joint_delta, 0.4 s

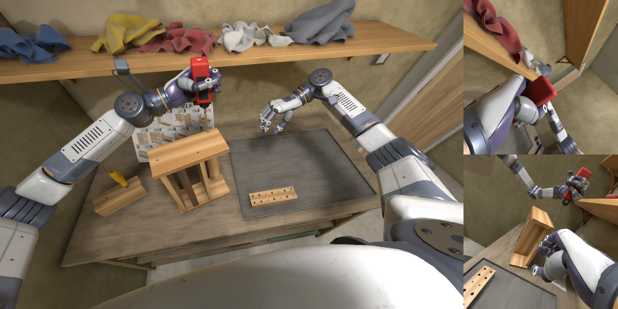R joints 51 50 -40 74 123 -94 -69, 520 -265 312, -20 39 -90, 2 92 39, 30, tips 15 24 124, 21 69 125, 4 69 126, -12 70 122, -28 72 109. L joints 60 31 -60 100 135 -20 25, 527 -82 522, -41 -91 11, -91 40 -9, 0, tips 20 -41 119, 21 -54 120, 6 -43 118, -11 -42 111, -28 -61 110. Torso joints 873. Base. Head -14 52. Camera 121 -18 737, 60 -15 -79, -24 -97 0

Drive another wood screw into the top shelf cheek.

R504497499494499497500501t500500500i500500500m500500500r500500500l500500500 L487491507487504490485500t500462475i499520492m500502499r500501499l505504499 T498 B500500500 E501500
